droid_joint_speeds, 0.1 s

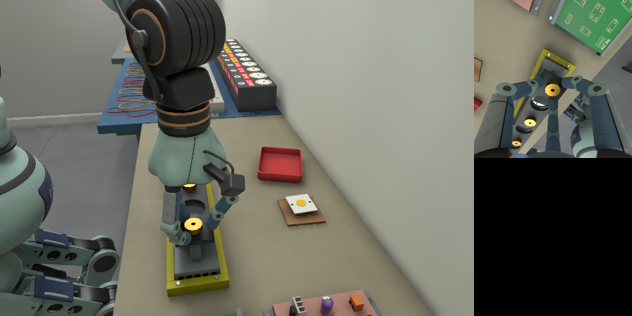R joints 58 26 101 12 48 133, 248 -425 103, 0 -1 -100, -95 32 0, 33, tips 0 -25 146, 21 13 146, -21 12 147. Torso joints 197. Base. Camera 142 -744 414, 41 75 -52, 88 -47 1

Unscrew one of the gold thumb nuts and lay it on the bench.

[0.00, 0.00, -0.01, -0.01, 0.01, 1.88, 0.83, 0.000, 0.000, 0.000, 0.000, 0.000, 0.000, 0.000, 0.000, 0.000, 0.000, 0.000, 0.000, 0.00]
